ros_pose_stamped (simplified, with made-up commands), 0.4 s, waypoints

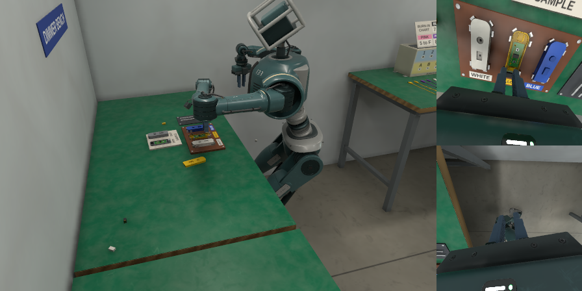R 180 -458 885, 0 -1 -100, -86 -51 0, 19. L 362 53 857, 0 1 -100, 29 -96 -1, 13. Base. Camera 247 1426 1560, 4 -86 -50, -100 -3 -2
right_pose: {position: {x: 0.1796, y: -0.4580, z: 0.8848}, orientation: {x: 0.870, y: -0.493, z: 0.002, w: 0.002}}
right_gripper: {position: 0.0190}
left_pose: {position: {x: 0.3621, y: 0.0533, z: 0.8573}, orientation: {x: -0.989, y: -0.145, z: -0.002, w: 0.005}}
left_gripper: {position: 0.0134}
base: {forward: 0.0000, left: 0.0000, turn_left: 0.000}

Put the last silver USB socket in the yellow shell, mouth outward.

right_pose: {position: {x: 0.1795, y: -0.4575, z: 0.8851}, orientation: {x: 0.872, y: -0.489, z: 0.002, w: 0.001}}
left_pose: {position: {x: 0.3603, y: 0.0447, z: 0.8477}, orientation: {x: -0.989, y: -0.146, z: -0.003, w: 0.001}}
left_gripper: {position: 0.0085}
